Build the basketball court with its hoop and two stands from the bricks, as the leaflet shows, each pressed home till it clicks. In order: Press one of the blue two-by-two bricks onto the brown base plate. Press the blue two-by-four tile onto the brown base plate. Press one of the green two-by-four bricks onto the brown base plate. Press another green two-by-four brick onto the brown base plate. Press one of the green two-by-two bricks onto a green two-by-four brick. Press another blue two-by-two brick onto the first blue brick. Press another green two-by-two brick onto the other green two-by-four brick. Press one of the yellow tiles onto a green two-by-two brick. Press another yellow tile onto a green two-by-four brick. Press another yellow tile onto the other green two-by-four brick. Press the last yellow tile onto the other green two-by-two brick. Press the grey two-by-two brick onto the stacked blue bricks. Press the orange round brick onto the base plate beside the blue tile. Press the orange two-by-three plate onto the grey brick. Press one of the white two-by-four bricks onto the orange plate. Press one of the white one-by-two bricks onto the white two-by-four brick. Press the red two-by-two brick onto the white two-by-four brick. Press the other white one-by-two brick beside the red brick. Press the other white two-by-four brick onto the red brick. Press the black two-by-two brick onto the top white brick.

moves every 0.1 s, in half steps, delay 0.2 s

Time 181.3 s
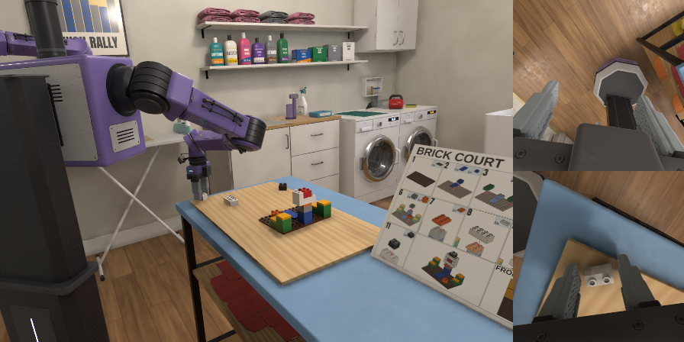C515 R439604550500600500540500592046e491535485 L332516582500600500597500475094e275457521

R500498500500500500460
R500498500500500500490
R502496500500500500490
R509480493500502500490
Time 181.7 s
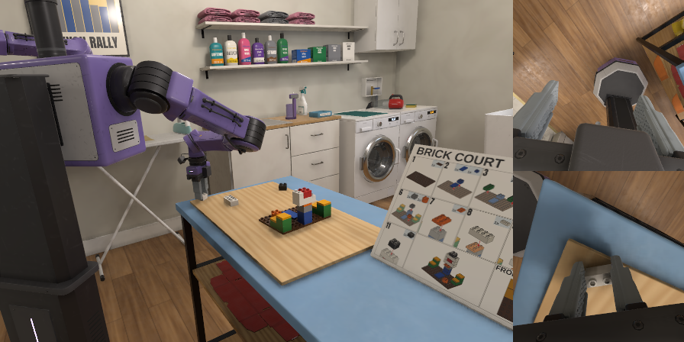C515 R439604550500600500540500592031e490535485 L332516582500600500597500475094e275456521

R524458485500506500500
R554438465500520500500
R582430446498536500500
R606430429498552500500e567450401
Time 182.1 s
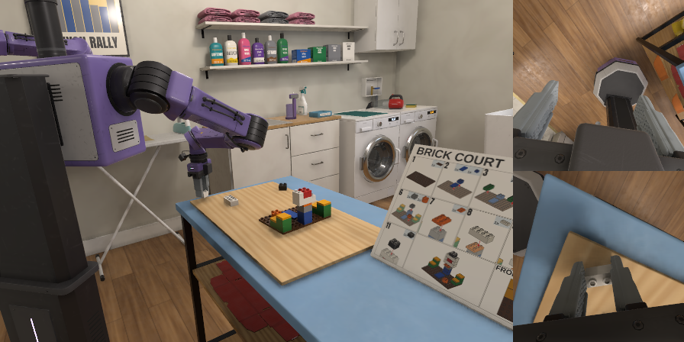C515 R443599548500600501544499590031e494532482 L332516583500600500597500475094e275456521

R617434421498562500500
R623438419498568500500
R625440418498574500500
R625440418498580500500
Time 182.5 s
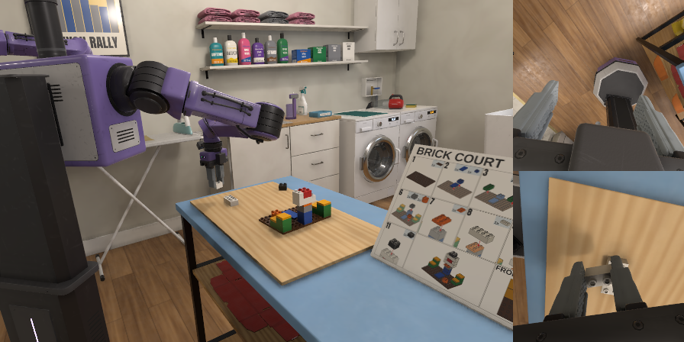C515 R462587535499600501571500571031e505522464 L332516582500600500597500475094e275457521

R625440416498582500500
R625440416498584498500
R625440416500586498500
R623440419500588500500e480390400
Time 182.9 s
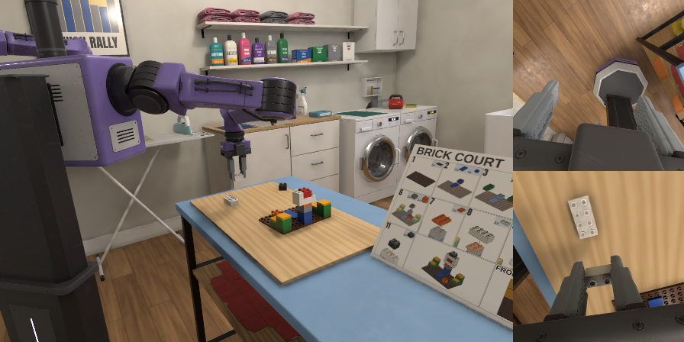C515 R483577521499600500595500531031e510505443 L332516582500600500597500475094e275457521

R623440419500588500500e471400407
R623440419498586500500e464412420
R625440418498584500500e461428428
R625440418498580500500e460440436
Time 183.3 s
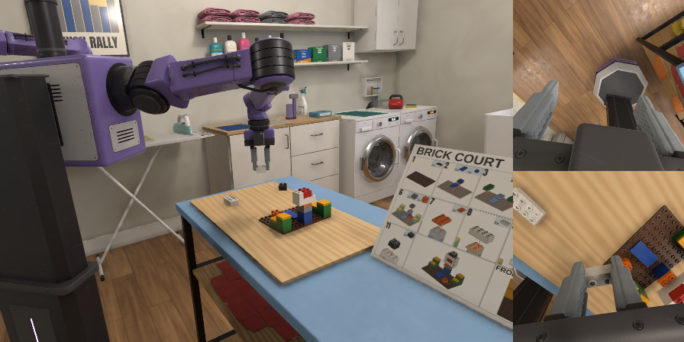C515 R504567507500600500598500479031e505487427 L332516582500600500597500475094e275456521

R623448419500576500500
R619480421500572500500
R610522428500566498500
R584574446498558498500
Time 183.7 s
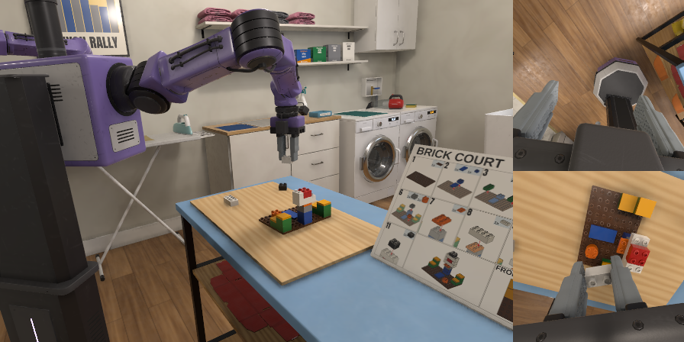C515 R525558493499600501578501438031e499479417 L332516582500600500597500475094e275457521

R556610465498548498500e516526516
R528612483498530498500e521528528
R511590493500514498500
R500552498
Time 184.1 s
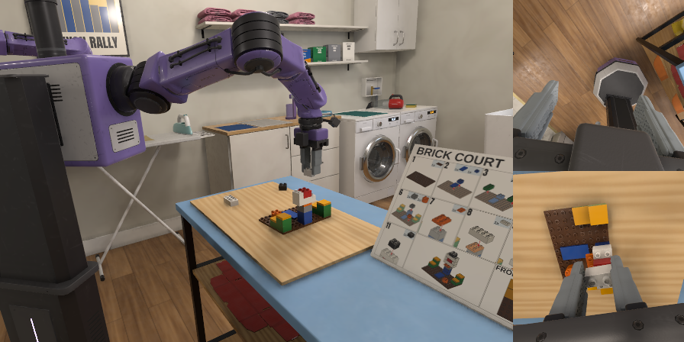C515 R537573486499600500556500417031e501483419 L332516582500600500597500475094e275457521

R498524500
hold
hold
hold
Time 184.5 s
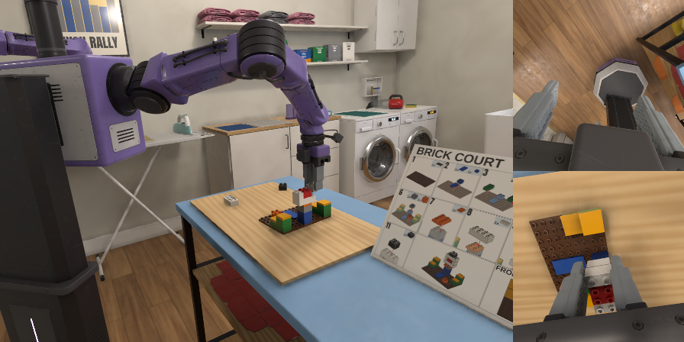C515 R537580485500600500554500416031e502485420 L332516582500600500597500475094e275457521

R496506500
R492512499
R492512497
R494506497
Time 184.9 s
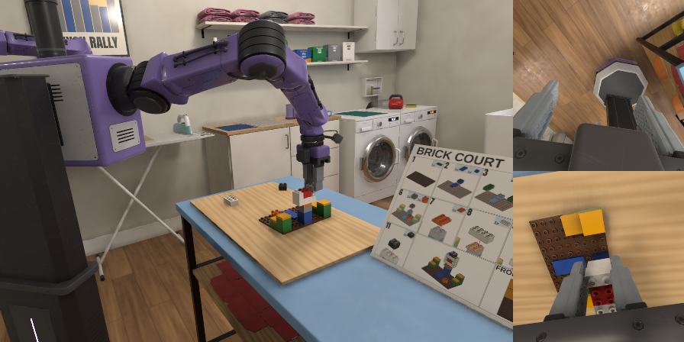C515 R536581486500600500555500416031e502485420 L332516582500600500597500475094e275457521

R498502496
R500502496
hold
R500500502
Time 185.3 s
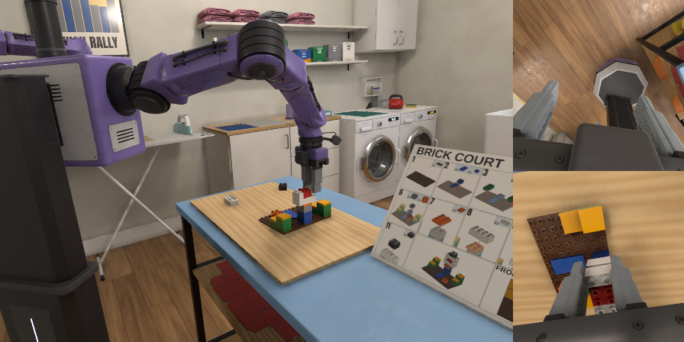C515 R536581485500600500555500416031e502485420 L332516582500600500597500475094e275457521

R500506502
R500510502
R500516500
R500516500
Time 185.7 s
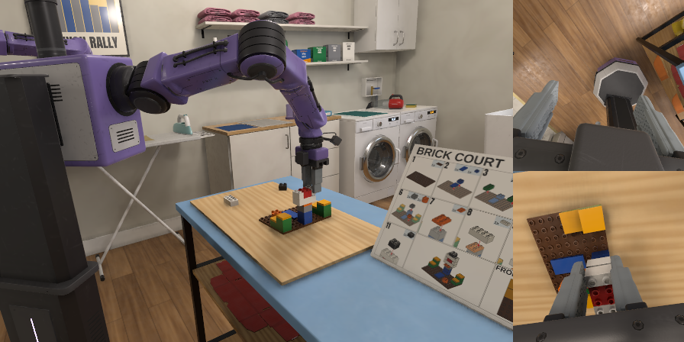C515 R536582485500600500555500416031e503485420 L332516582500600500597500475094e275456521

R500508500
R500502500
hold
R500500500
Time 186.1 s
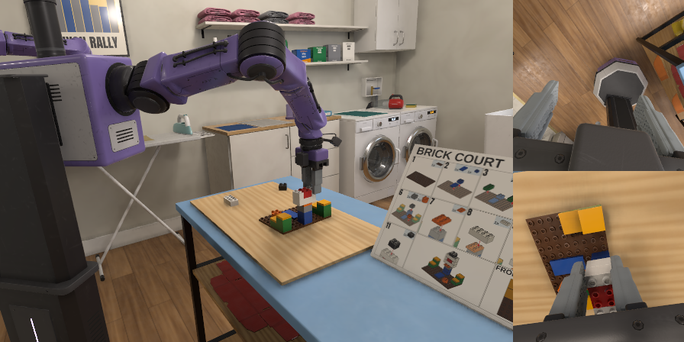C515 R536582485500600500555500416031e503486420 L332516582500600500597500475094e275457521

hold
hold
R500500500500500500511
hold
hold
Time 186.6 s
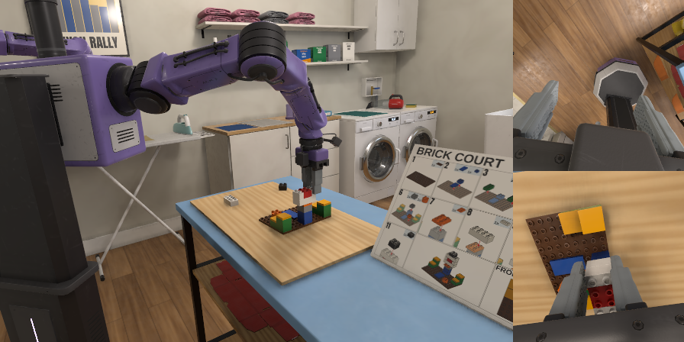C515 R536582485500600500555500416031e503485420 L332516582500600500597500475094e275457521

hold
R500496500
R500476500
R498450502500498500500
R487418510500486500500e484470482
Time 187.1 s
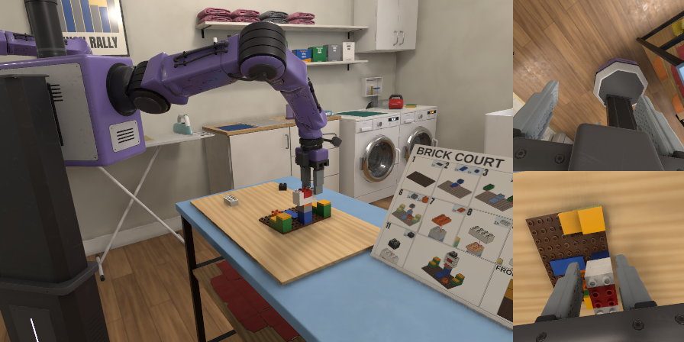C515 R536581485500600500555500416042e502485420 L332516582500600500597500475094e275457521

R468404520500470500504
R437438544500454500500
R407490566500440500500
R385534582500430502500
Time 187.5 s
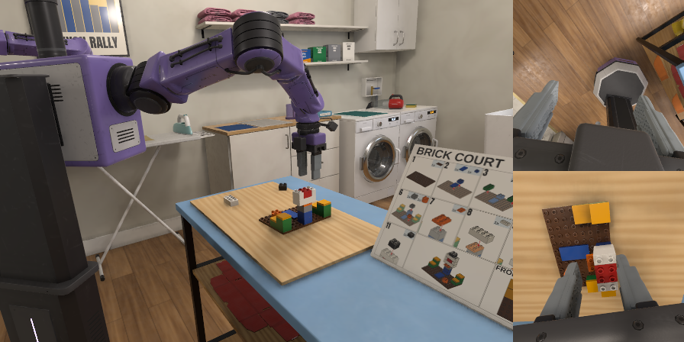C515 R532568488501600500566500425046e500481417 L332516582500600500597500475094e275457521

R380552587500422502500e533542554
R378556587500418502500e536552566
R378556587500416500500
R378554587500416500500
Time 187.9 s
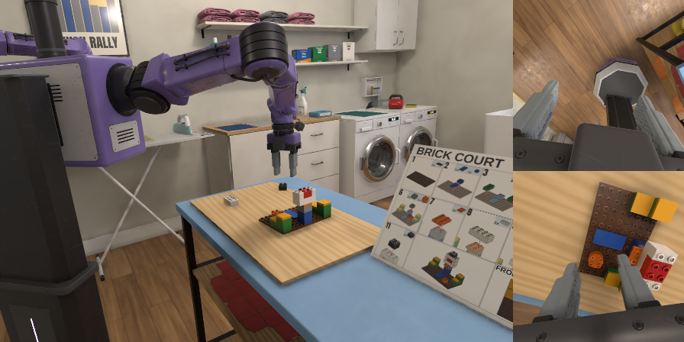C515 R512575503500600500592500460046e505487425 L332516582500600500597500475094e275457521

R378554587502416500500
R378554587502420500500
R380554587502424500500e502606598
R381554585500432500500
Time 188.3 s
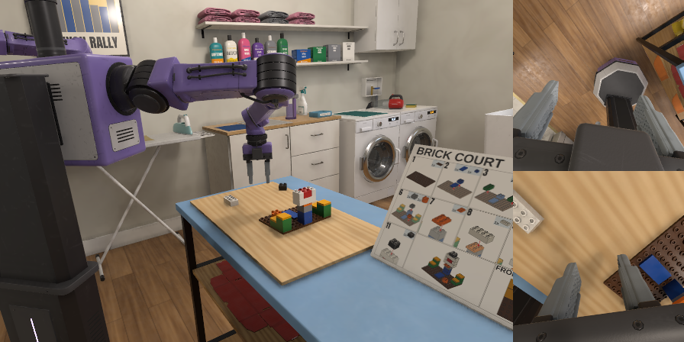C515 R491584517500600500600500508046e510502440 L332516582500600500597500475094e275456521

R389556578500442500500
R413554561500458500500
R441546541502474500500
R468530522502488500500
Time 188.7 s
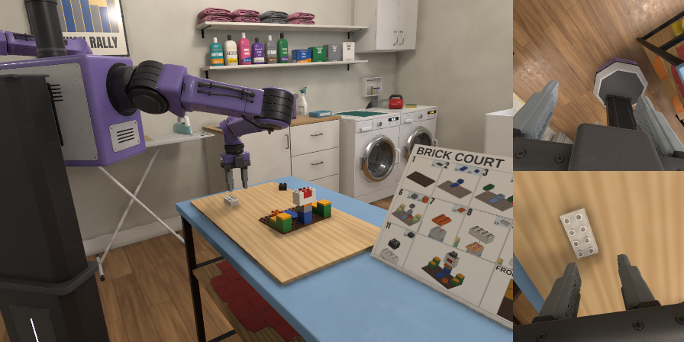C515 R472594531500600499590500543046e507519457 L332516582500600500597500475094e275456521

hold
R496504500500498502500
hold
hold
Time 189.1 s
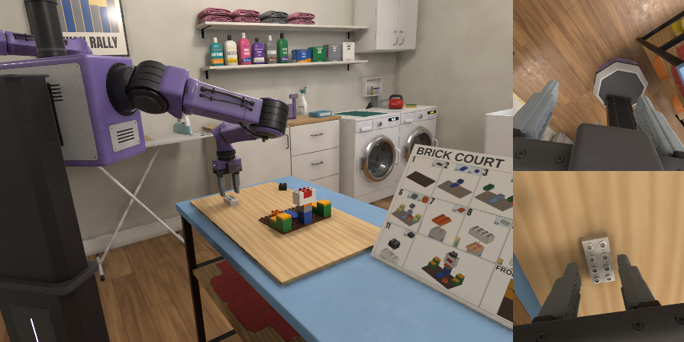C515 R468597534500600500588500548046e506522461 L332516582500600500597500475094e275456521

hold
R502512502
R504524502
R502532502
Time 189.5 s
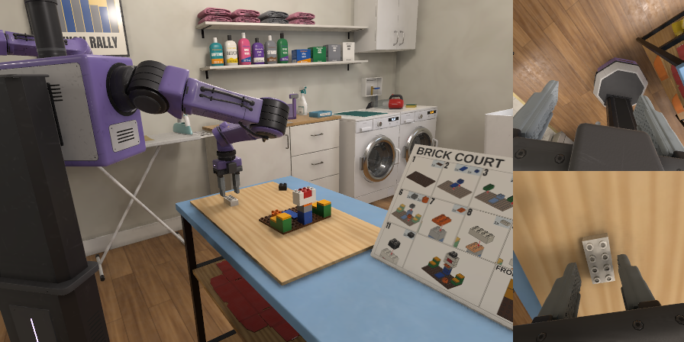C515 R468598534500600500587500548046e506522461 L332516582500600500597500475094e275456521

R500532500
R500524500
R500516500
hold
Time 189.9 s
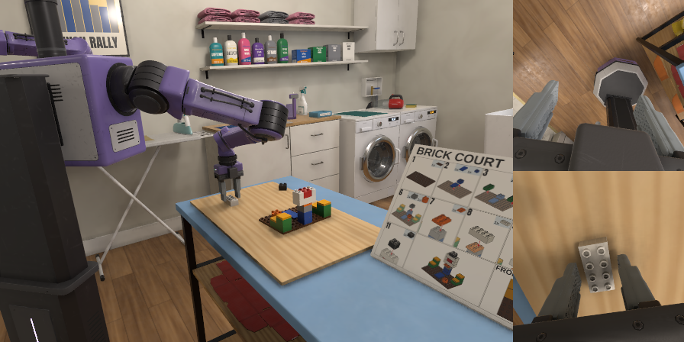C515 R469603534500600500587501548046e505524462 L332516582500600500597500475094e275456521

R500502500500500500460
R500498500500500500460
R500498500500500500460
R500498500500500500490
